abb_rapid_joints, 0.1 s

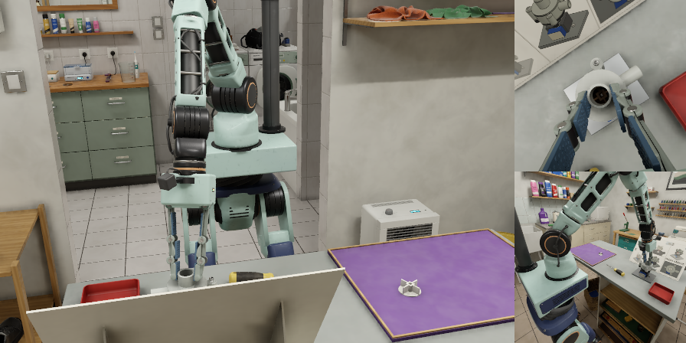R joints 34 35 17 105 -25 21 20, 582 -203 133, 35 -12 -93, -33 -94 0, 31. Torso joints 400. Base. Camera 1452 -252 636, -92 20 -34, 22 97 -2
MoveAbsJ [33.8,34.9,17.0,105.2,-25.4,20.8,20.0], vmax, fine, tool0;
g_MoveTo 31.3;
Set_torso [399.9];
Set_base [0.0,0.0,0.0];

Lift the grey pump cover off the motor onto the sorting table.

MoveAbsJ [34.2,34.3,17.5,105.1,-25.0,21.6,19.6], vmax, fine, tool0;
g_MoveTo 17.8;
Set_base [-0.1,0.0,0.0];
